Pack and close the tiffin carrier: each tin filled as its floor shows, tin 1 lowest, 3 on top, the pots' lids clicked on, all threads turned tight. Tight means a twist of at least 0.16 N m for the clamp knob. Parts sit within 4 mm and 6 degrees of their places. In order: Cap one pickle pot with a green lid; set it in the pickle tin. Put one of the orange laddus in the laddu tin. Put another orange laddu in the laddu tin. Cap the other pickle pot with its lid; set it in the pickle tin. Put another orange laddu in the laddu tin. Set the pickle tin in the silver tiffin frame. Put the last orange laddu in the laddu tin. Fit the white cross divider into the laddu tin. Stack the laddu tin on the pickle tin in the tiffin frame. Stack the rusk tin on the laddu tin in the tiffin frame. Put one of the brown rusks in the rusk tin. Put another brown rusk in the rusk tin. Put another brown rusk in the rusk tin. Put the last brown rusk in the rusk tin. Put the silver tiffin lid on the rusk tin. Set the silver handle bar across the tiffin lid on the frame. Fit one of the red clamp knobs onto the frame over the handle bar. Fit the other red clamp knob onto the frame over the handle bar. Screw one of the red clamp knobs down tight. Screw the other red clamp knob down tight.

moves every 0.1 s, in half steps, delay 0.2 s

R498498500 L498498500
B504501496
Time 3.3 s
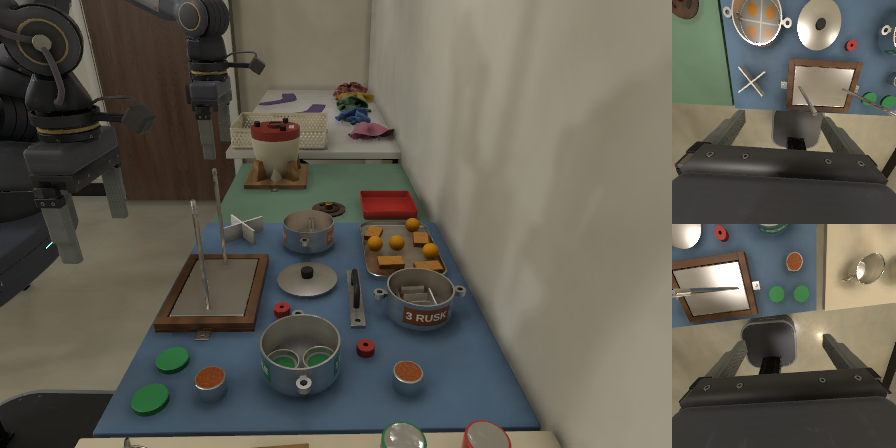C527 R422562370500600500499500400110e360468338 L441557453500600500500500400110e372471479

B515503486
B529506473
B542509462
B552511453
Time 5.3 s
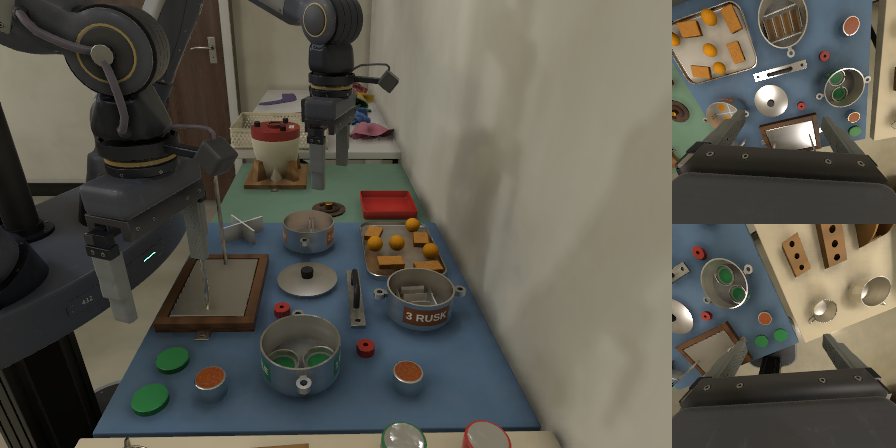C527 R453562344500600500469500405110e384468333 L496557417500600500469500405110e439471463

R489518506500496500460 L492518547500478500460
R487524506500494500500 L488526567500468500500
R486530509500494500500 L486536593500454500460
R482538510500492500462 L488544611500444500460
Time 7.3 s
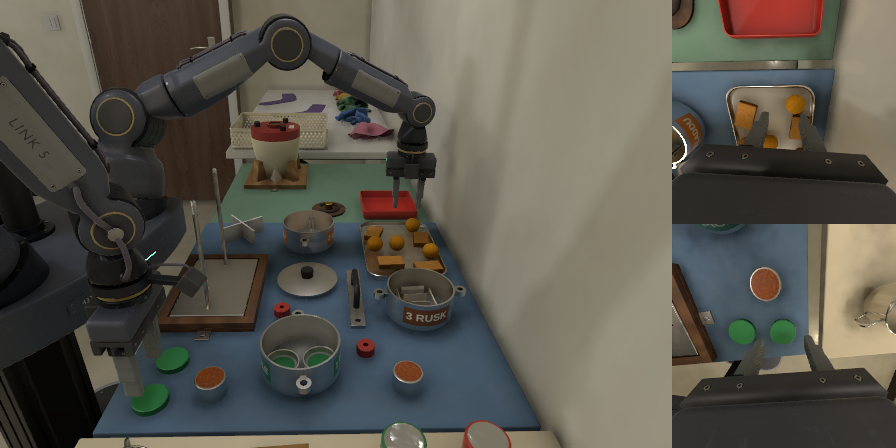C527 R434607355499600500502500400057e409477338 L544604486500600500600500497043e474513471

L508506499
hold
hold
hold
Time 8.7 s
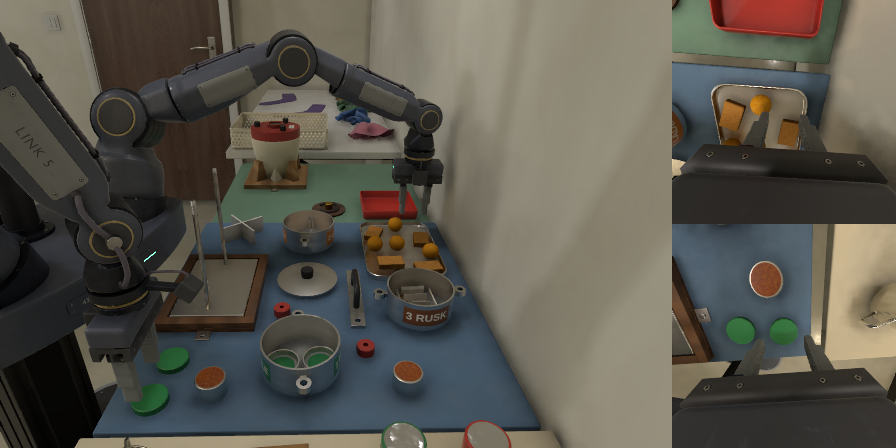C527 R433610355500600500503500400057e412478339 L545606486500600500600500498043e475514471

R499526498 L458506499500528500500
R499528498 L466514498500522500500
R500526500 L479526500500512500500
R498522501 L490534501
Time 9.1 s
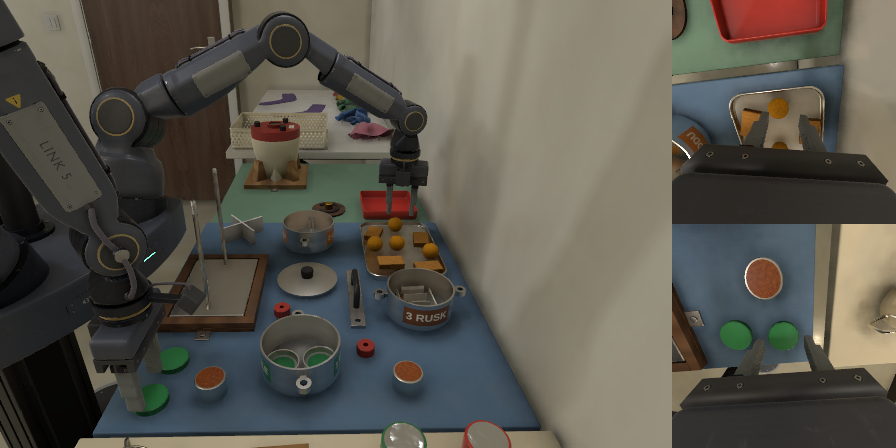C527 R433615355500600499503499400057e418481343 L537608486500600500598500479043e472507472

R497516499 L496534499500502500500
R497512499 L497526499
R497510499 L499516498
R498508501 L498510501
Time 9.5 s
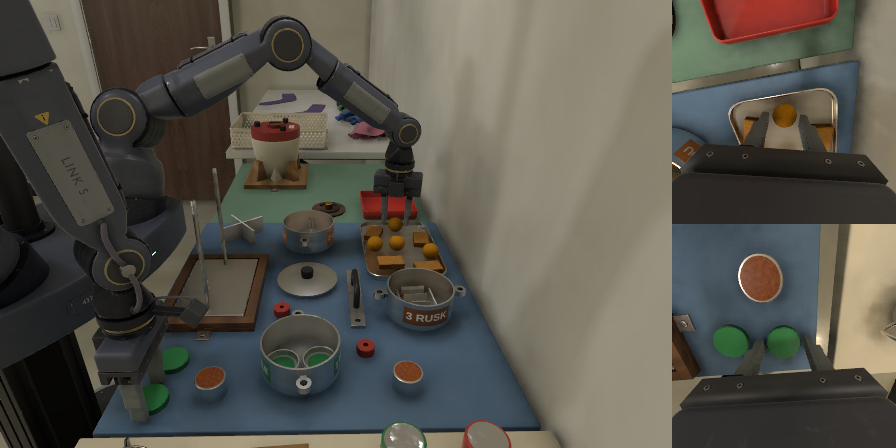C527 R434619355500600499503499400057e422484346 L536615486500600500597500477043e473511473

hold
hold
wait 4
R497500499500498500460 L497498499500500500497
R497500499500498500460 L499498498500500500496
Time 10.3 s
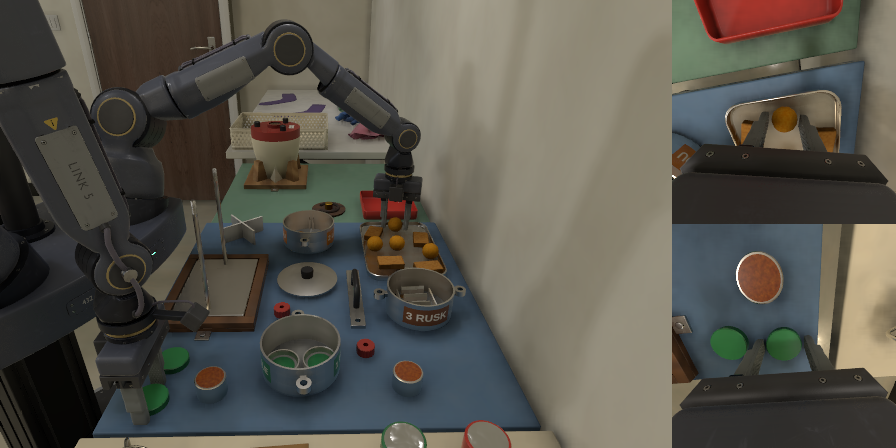C527 R434620356500600499503499400057e423484347 L536617487500600500597500477043e473512473

R497500499500500500460
R497500499500500500460
R497500499500500500490
R498500501500500500490 L497498499502500499497
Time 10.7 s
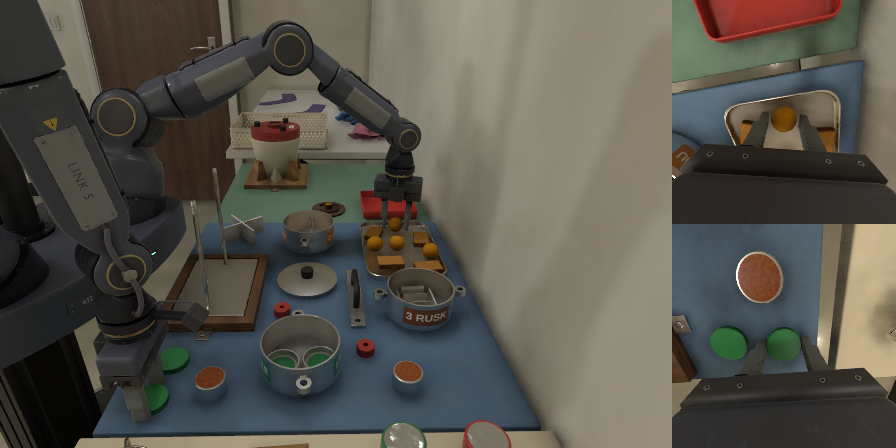C527 R434620356500600499503499400049e423485347 L536617486500600500597500477039e474512473

R498500501500500500490
L497496499500500500497
hold
L498498501
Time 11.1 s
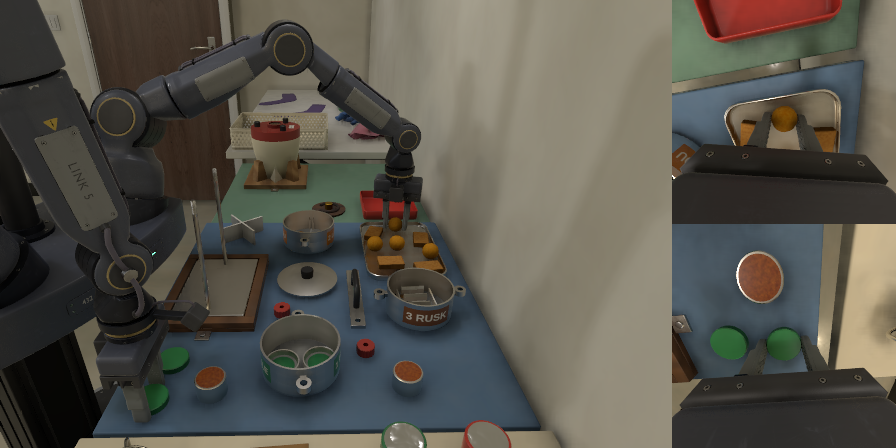C527 R434620356500600499503499400049e423485347 L536617486500600500597500477035e474512472

hold
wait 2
R497492499 L497486499
R497482499 L497474499
R500472500 L493452498
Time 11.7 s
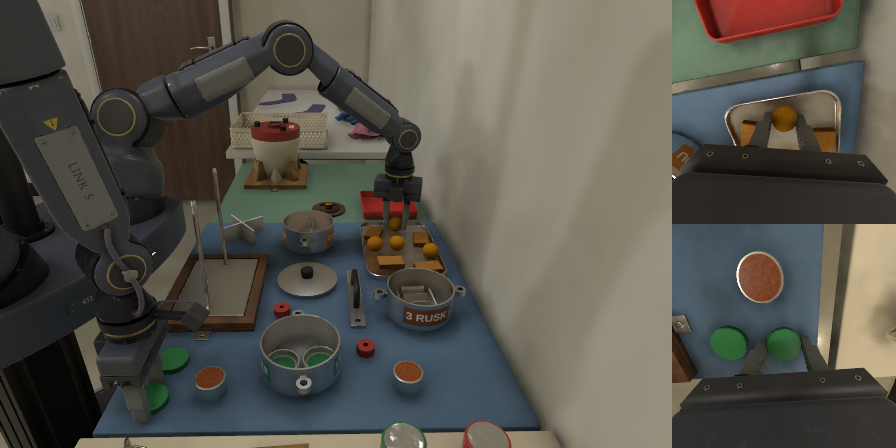C527 R434620356500600499503499400049e423484346 L536617486500600500597500477034e473511473

R504468501 L487438498500504500500
R511466501 L470434493500512500500
R520466502 L448438489500522500500
R529470505 L422446485500530500500
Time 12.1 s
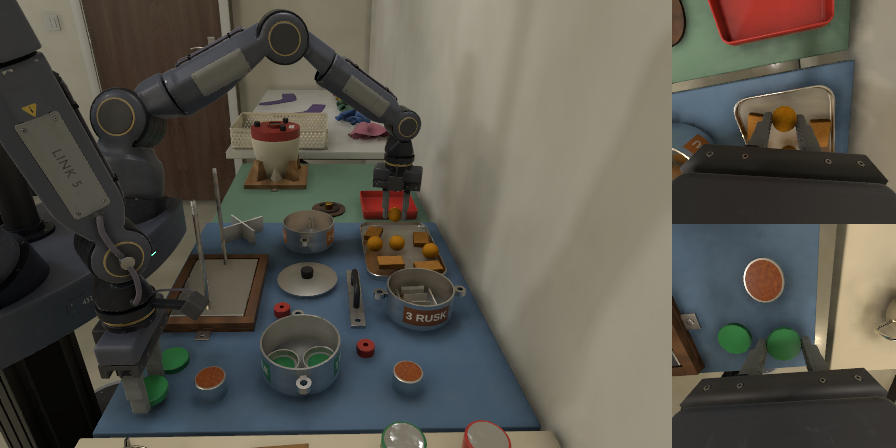C527 R435614356500600499503499400049e416480341 L534607486500600500597500475034e469502472

R540474508 L402454481500538500500
R551480509 L388474479500540500500
R560484510 L384492479500540500500
R557488509 L393506480501538502500
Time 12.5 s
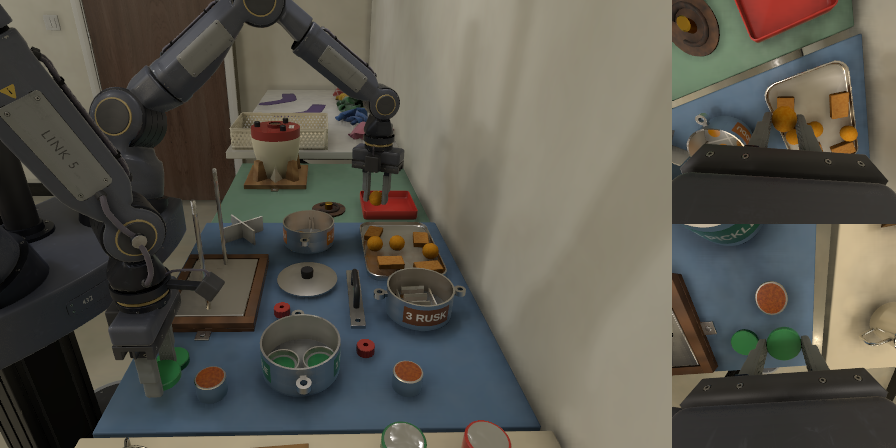C527 R443608357500600499503499400049e414480338 L514596482501600500586499450034e455485474

R549488507499502498500 L408514483501532502500
R540490506e511512494 L428518485500526500500
R532492507e510512493 L444516489500520500500
R522494503e510508497 L460510492501514502500
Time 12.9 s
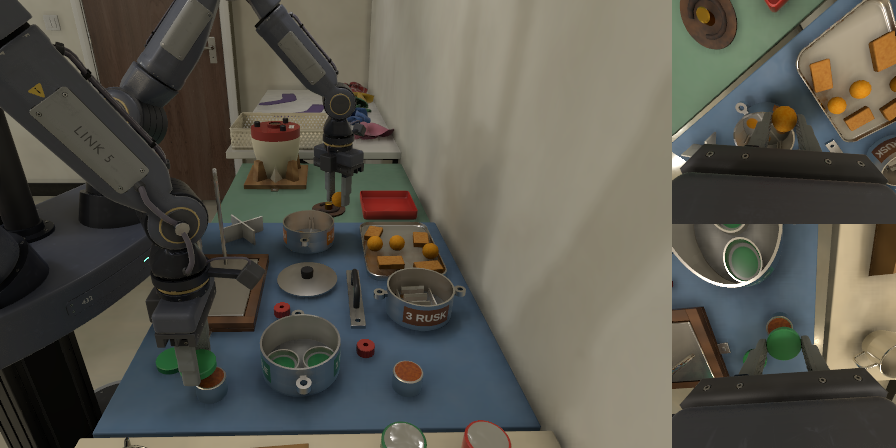C527 R454606359500600499503499400049e417482337 L496598479501600500573500432034e446478476

R514496504 L475506495501508502500
L487502500
L494500500
hold
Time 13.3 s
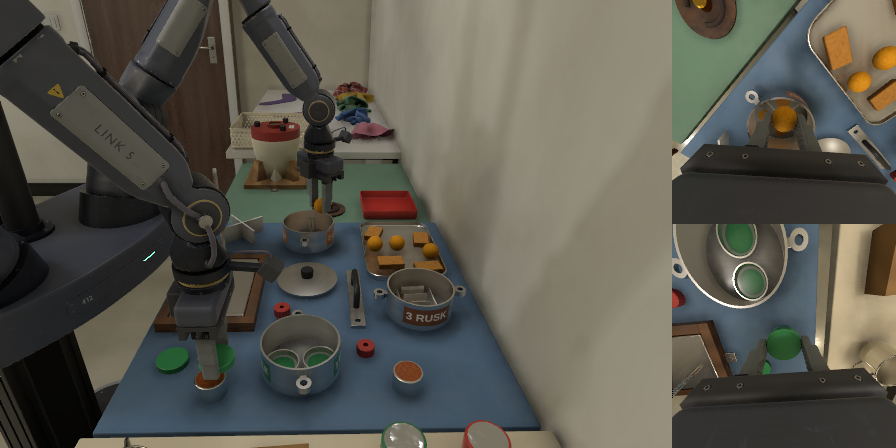C527 R458605360500600499503499400049e418483337 L489601477500600500566500425034e444477477

R499498498
hold
hold
L498500501
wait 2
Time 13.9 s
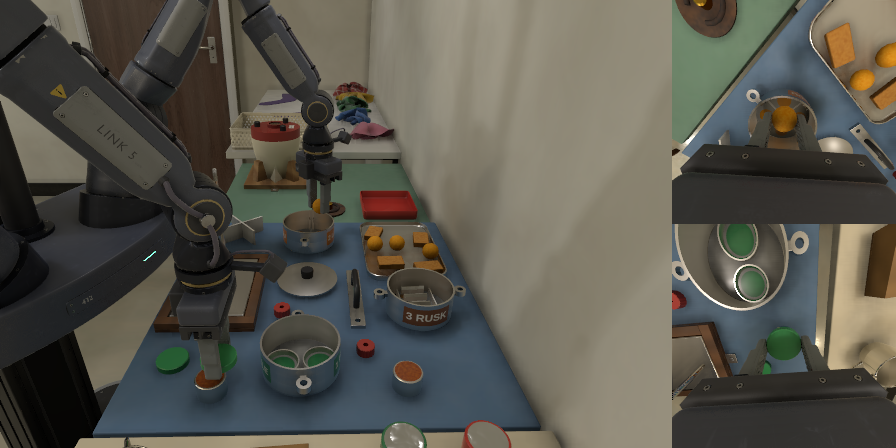C527 R458605360500600499503499400049e418483337 L489601477500600500567500425034e445477477

hold
R492504501 L497504499
R485512500 L499512498
R479522500 L499522498
R477528501503500501500 L499528498
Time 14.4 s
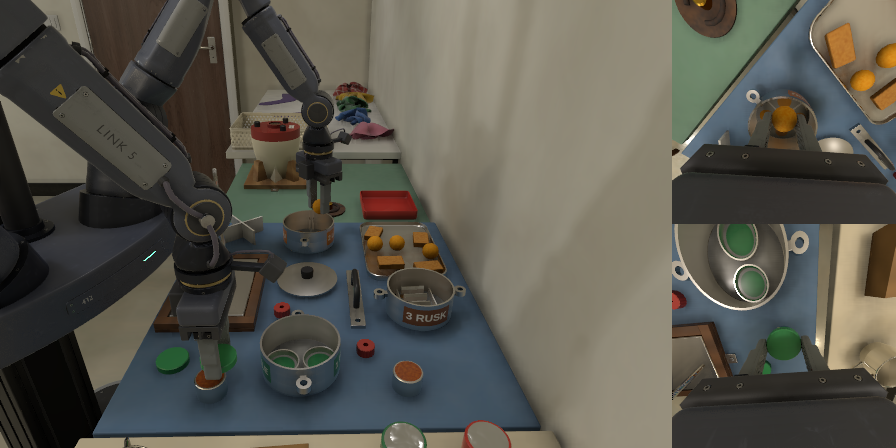C527 R457606360500600499503499400049e418483337 L489602477500600500567500425034e446478476

R484528501 L497532499
R491526499 L497532499499500498500
R496522501 L498530501
R498518501 L498526501
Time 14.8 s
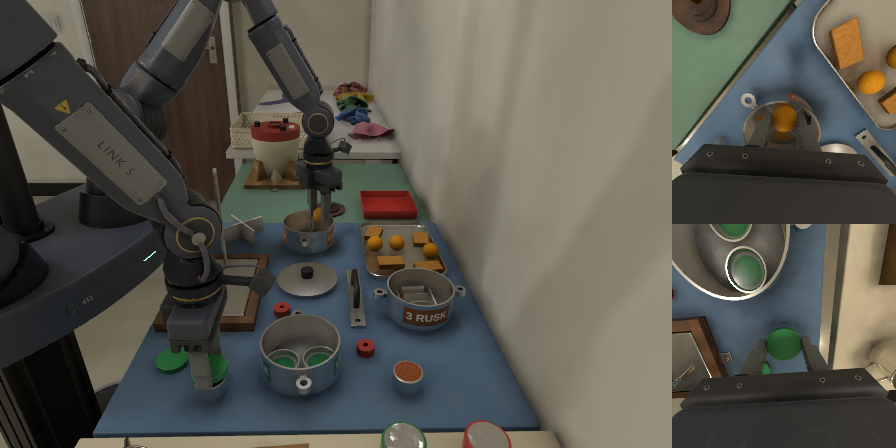C527 R454612360499600500503500400049e421486338 L489608477500600500567500425034e451482476

R498516501 L497522499
R499516498 L497516499
R499518498 L499510498
R499520498 L500506500
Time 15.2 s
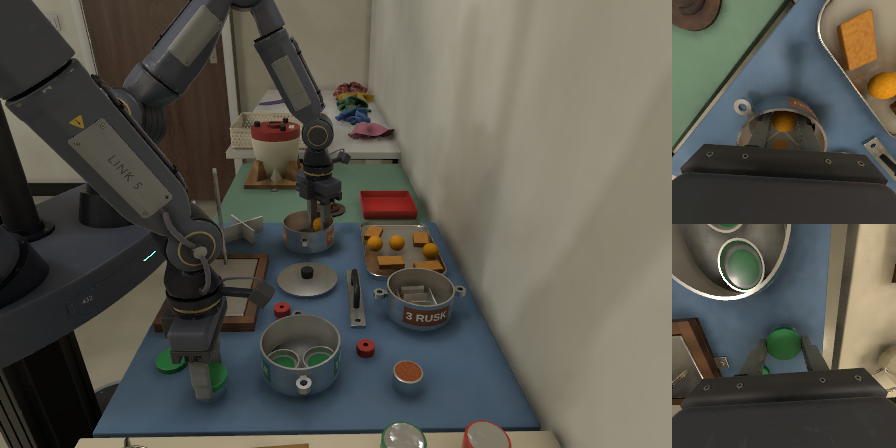C527 R454615360500600500503500400049e423487339 L489614477500600500567500425034e454485476

hold
L499500498
R497516499 L499498498
hold
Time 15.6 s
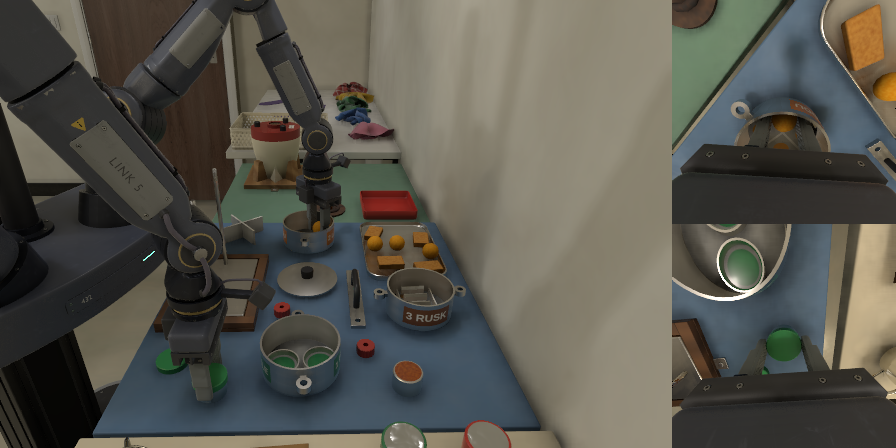C527 R454615360500600500503500400049e424488339 L489616477501600500567500425034e455486476

hold
hold
L499498498500500500506
hold
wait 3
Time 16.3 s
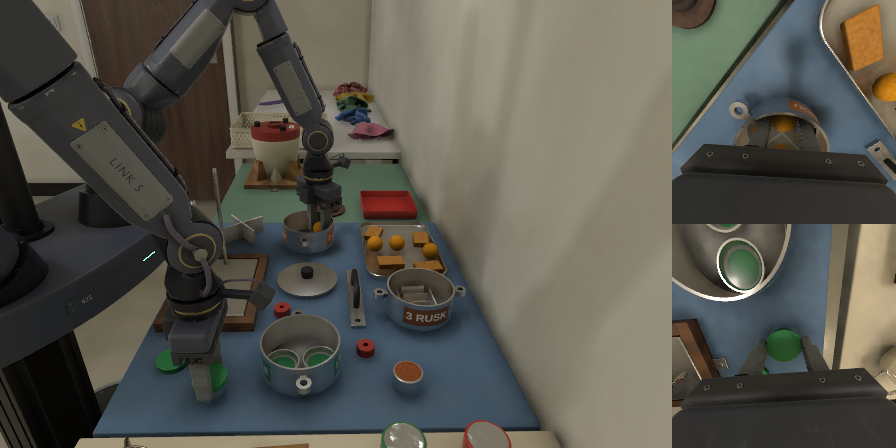C527 R454615360500600500503500400049e424488339 L489616477500600500567500425039e455486476

L498498501
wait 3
R497506499 L497486499
R497494499 L497470499
R499474498 L497448499
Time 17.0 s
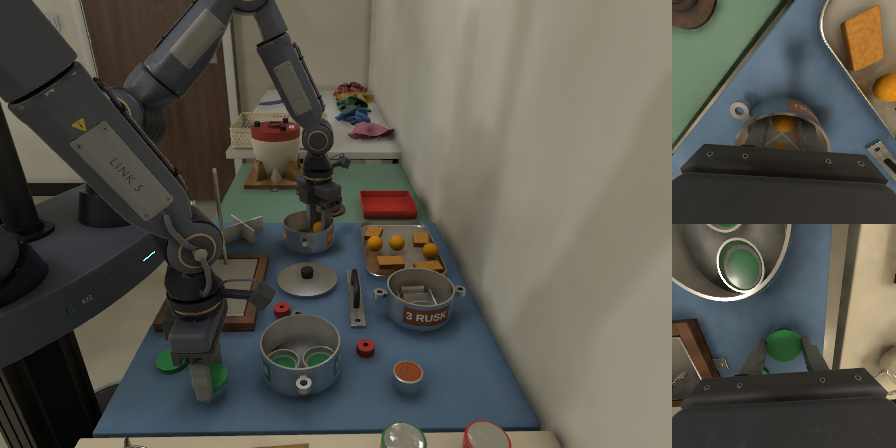C527 R454615360500600500503500400049e424488339 L489616477500600500567500425040e455486476

R503450501500498500500 L500436500500502500500
R510438505 L510442497500512500500
R521436508500498500500 L523458493500524500500
R537438511500496500500 L543480484500542500500e507510510
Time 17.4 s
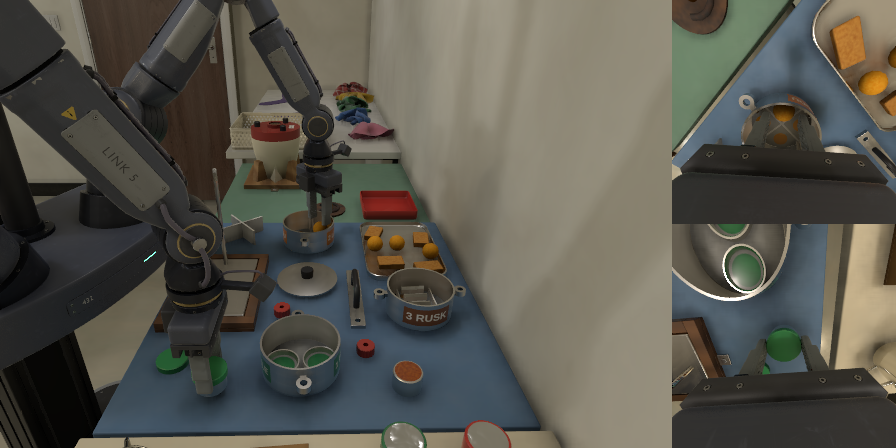C527 R455609361500600500503500400049e418483337 L489605477501600500565500424040e447479477

R549442514500496500500 L560496478500560500500
R563454520500494500500 L576508475500574500500
R571468525499494498500 L586512472500582500500
R578484527499494498500 L591514471500588500500
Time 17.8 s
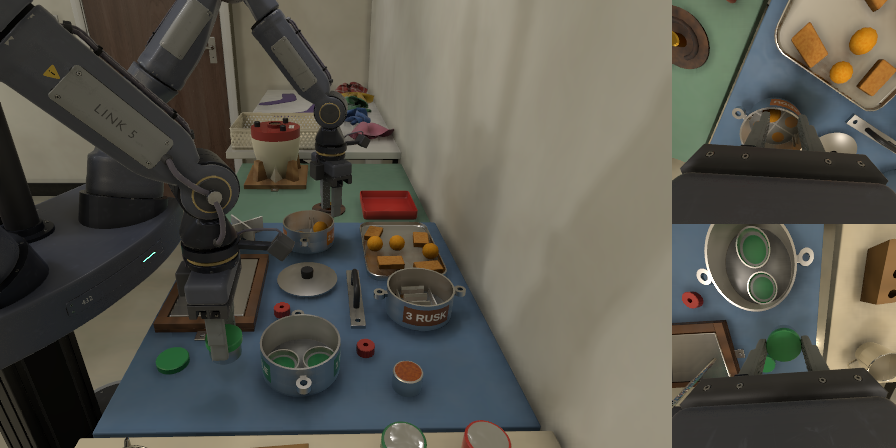C527 R464596363499600500506500400049e416482337 L500601474500600500535500406040e451483478

R578498525500494500500 L591514471500588500500
R573508523500496500500 L583512471499582498500
R566512521499496498500 L576510474499576498500
R552514517499496498500 L561508480499562498500
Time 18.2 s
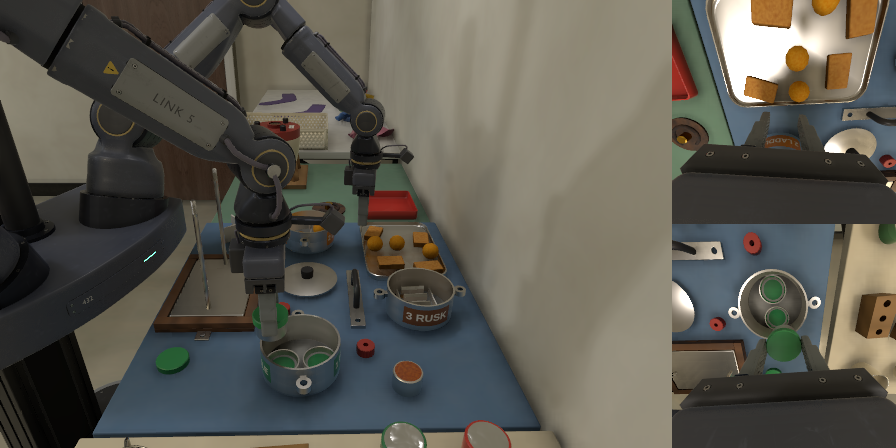C527 R480593369499600500510500401049e426489342 L519604468499600500473499404040e462495479

R540514512502496499500 L547506483500548500500
R526512508 L530504488500532500500
R516506505 L518500492499520498500
R507502502499500498500
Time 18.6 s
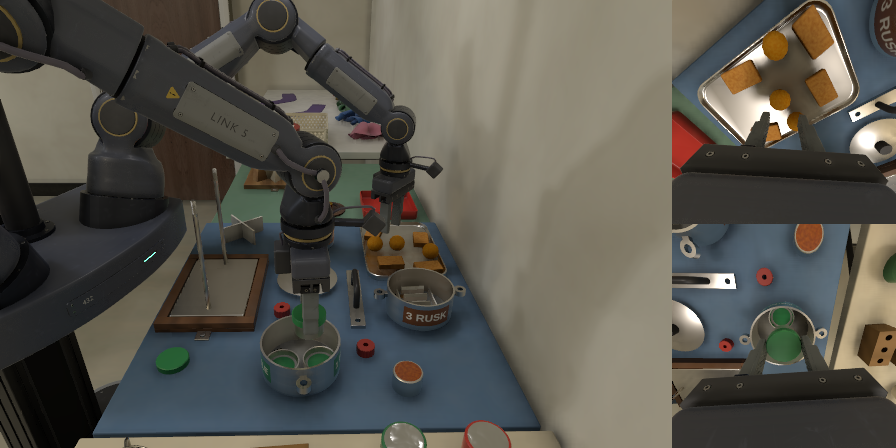C527 R491597372499600500513500401049e432495345 L532606464499600499436499423040e469504478

L499498498
L497498499502500499500
hold
R497500499 L499498498500500500503
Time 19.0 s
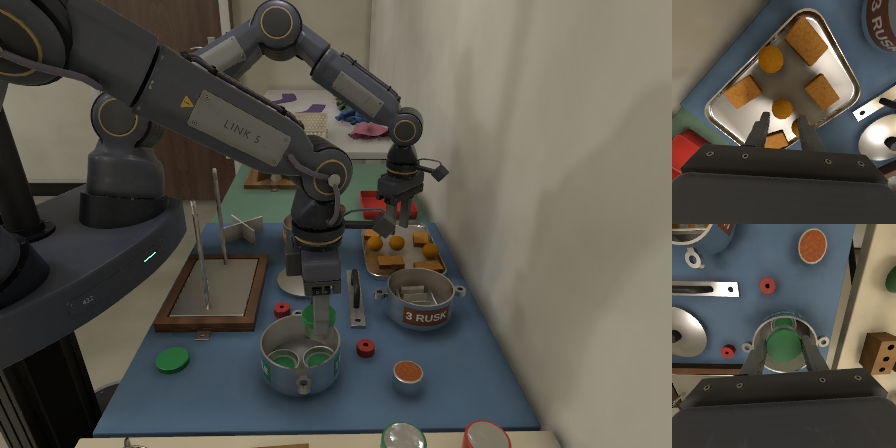C527 R493597373500600500513500401049e433496345 L533607463500600499432499427040e469505478

R498506501 L498504501
R498516501 L499512503
R497530499 L497520503502500499500
R499542498 L499524503
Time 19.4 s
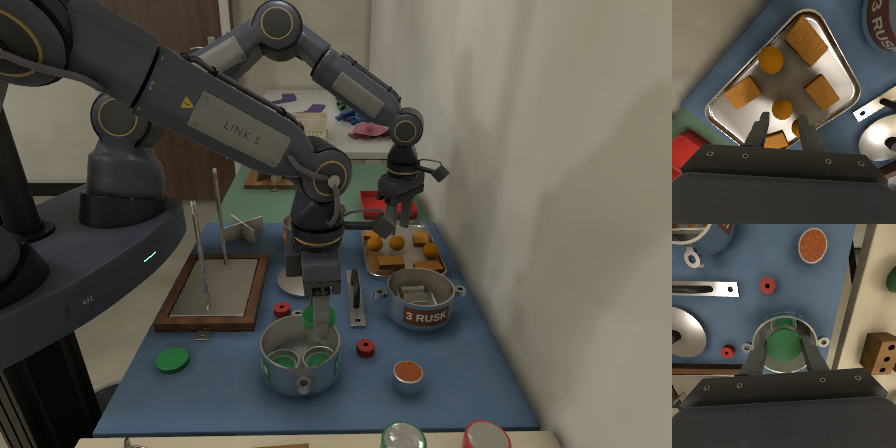C527 R493599373500600500513500401049e433497346 L534607464500600499431499427043e470506478

R497544499 L498524501
R497542499 L499524503
R497534499 L496520501
R497526499 L497518499
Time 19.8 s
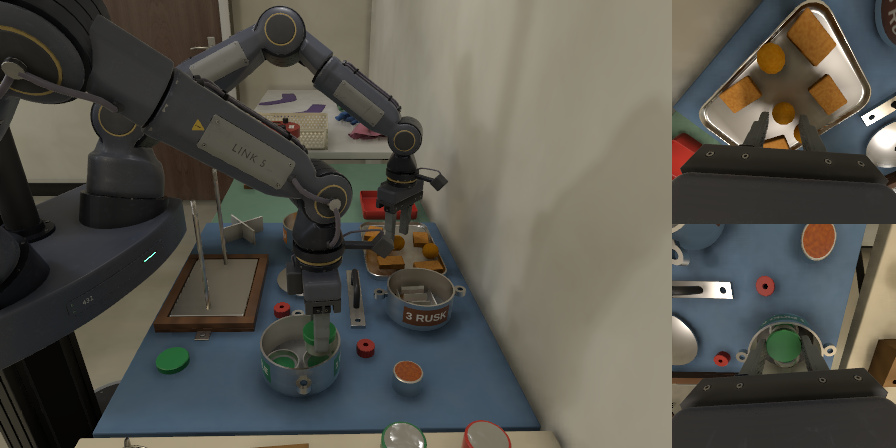C527 R493608373500600500513500401049e437501346 L534613464500600500431500427043e471509477

R497516499 L497512499
R497508499 L497506499
R497502499
R497500499
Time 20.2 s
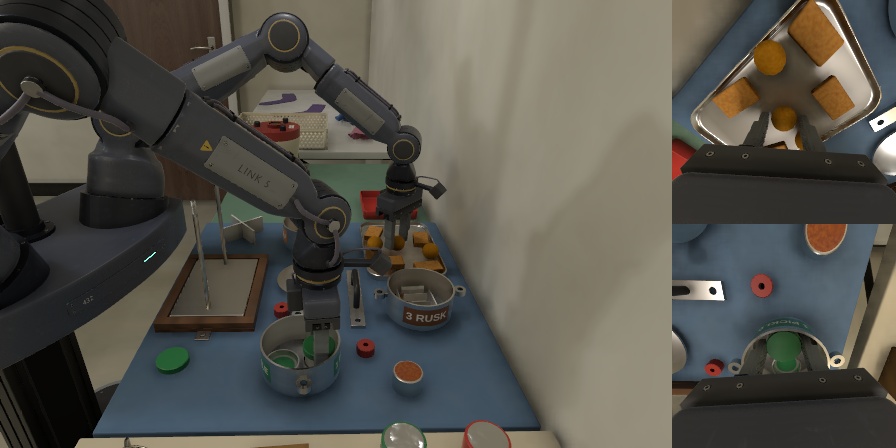C527 R493613373500600500513500401049e438504347 L534616464500600500431500427043e472511477

R497498499498500501500
hold
hold
hold
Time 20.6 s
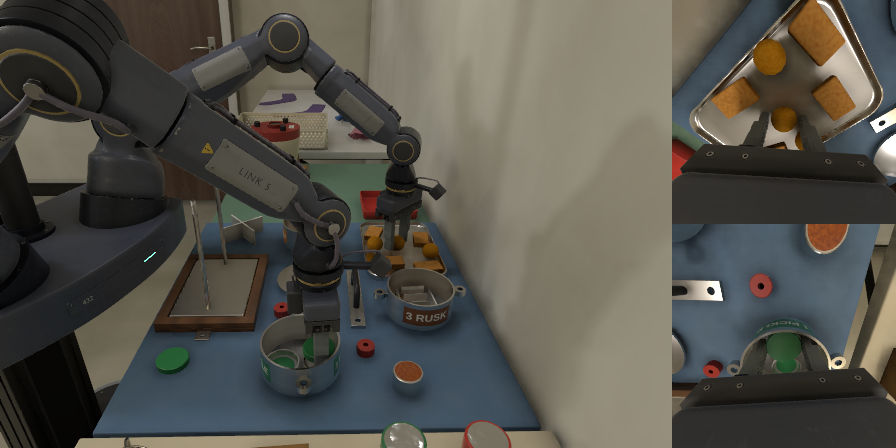C527 R493613373500600499513499401049e438504347 L534617464500600500431500427043e472511477

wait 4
R498500501500500500510 L497498499500500500497
R498500501500500500505 L497498499500500500496
hold
hold
R499498498 L497498499500500500497
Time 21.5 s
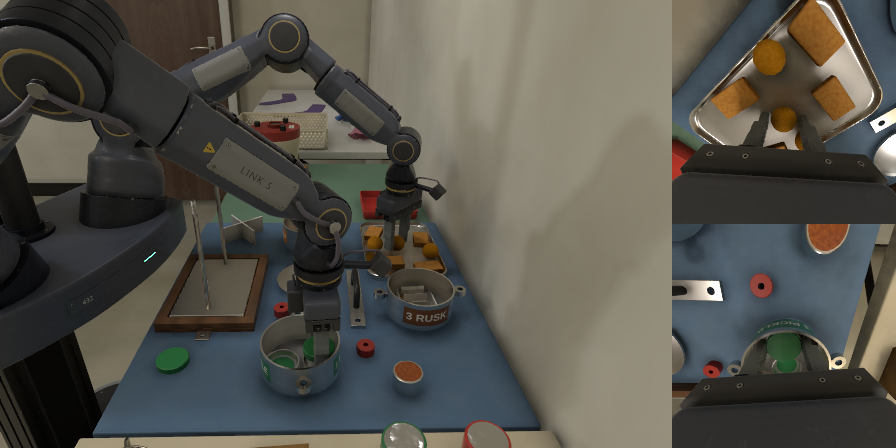C527 R493613373499600499513499401054e438504348 L534617464500600500431500427039e472511477

hold
L497496499499500498497
hold
hold
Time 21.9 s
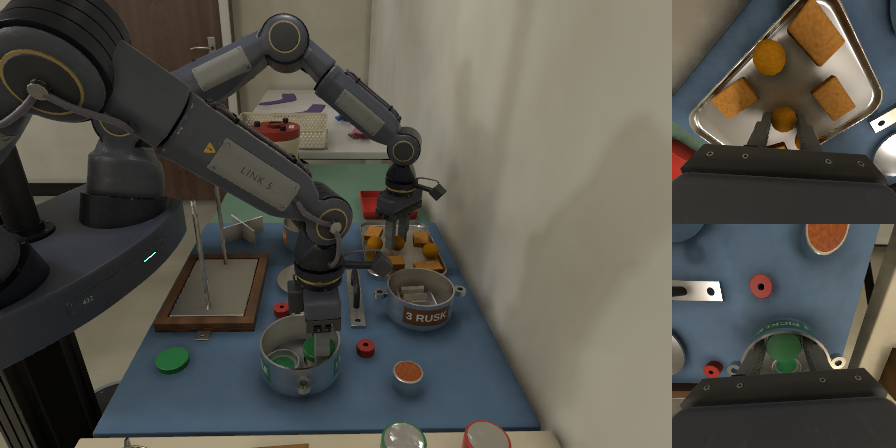C527 R493613373499600499513499401054e438504347 L534617464500600500431500427034e472511477

L498498501502500499497
hold
hold
hold
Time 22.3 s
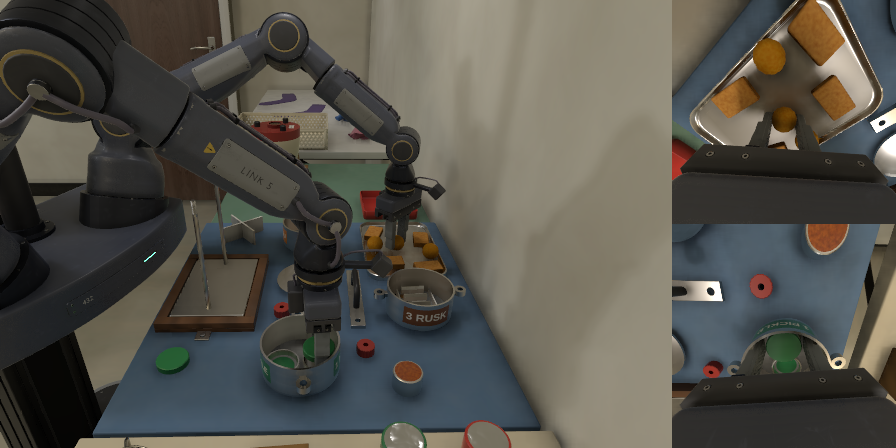C527 R493613373499600499513499401054e438504347 L534617464500600501431501427032e472510477

hold
R497488499 L499488498
R497472499 L497476499
R496452499e486480488 L493462498
R493438498 L487452500500502500500
R485444499 L479444499
